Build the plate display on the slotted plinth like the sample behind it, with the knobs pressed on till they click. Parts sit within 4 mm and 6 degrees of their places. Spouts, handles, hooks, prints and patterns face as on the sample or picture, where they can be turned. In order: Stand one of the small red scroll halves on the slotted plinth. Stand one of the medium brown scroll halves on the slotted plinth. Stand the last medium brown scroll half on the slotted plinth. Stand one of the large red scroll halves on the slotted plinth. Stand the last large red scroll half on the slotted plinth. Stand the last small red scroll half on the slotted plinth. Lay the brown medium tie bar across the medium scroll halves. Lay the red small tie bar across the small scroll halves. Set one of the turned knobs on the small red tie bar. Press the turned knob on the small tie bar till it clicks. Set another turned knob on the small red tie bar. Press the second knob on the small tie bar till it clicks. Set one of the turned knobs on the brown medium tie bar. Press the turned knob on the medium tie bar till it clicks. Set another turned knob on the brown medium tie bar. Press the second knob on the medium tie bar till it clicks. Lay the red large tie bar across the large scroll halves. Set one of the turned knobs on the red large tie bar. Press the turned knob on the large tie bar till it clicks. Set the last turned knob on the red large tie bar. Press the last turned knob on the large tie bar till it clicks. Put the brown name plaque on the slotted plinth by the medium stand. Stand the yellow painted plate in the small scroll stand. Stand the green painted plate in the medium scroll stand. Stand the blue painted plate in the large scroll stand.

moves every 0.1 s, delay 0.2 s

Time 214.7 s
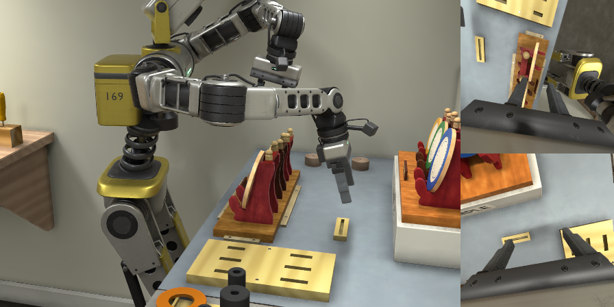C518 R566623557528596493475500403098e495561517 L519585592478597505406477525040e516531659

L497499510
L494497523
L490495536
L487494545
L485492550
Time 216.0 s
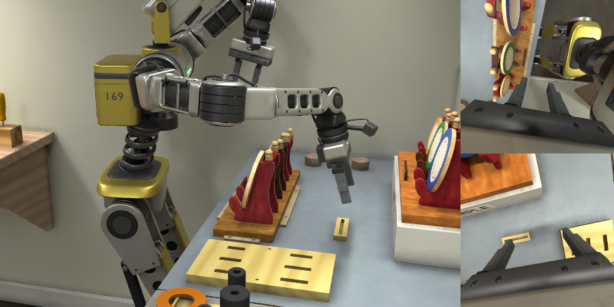C518 R566623557528596493475500403098e495561517 L506580637478597505406477525040e512518706

L498506503
hold
hold
hold
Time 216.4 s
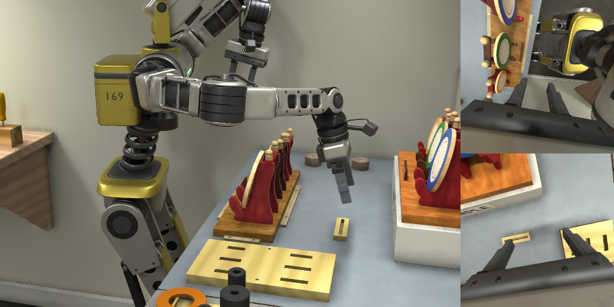C518 R566623557528596493475500403098e495561517 L503582642477597506406477525040e511519710

hold
hold
hold
hold
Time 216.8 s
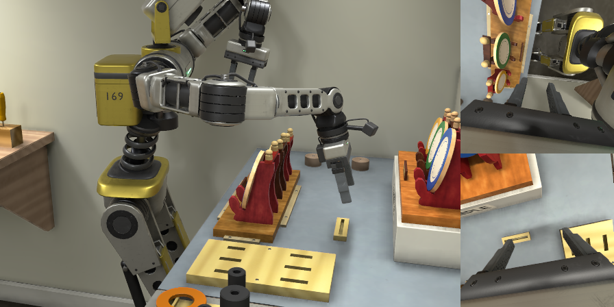C518 R566623557528596493475500403098e495561517 L503582642477597506406477525040e511519710

hold
hold
hold
hold
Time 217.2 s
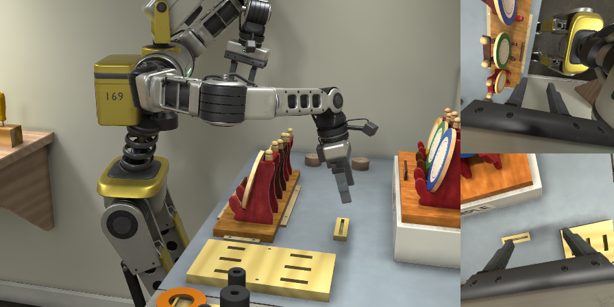C518 R566623557528596493475500403098e495561517 L503582642477597506406477525040e511519710

done
